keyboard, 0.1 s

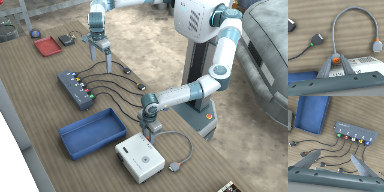R -210 886 1144, 0 100 0, -68 0 74, 128. L 47 1087 799, 0 100 0, 58 0 -81, 39. Camera 1921, 2 70 71, 100 -2 0

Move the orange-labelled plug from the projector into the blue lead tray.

L> d3 w3 x38
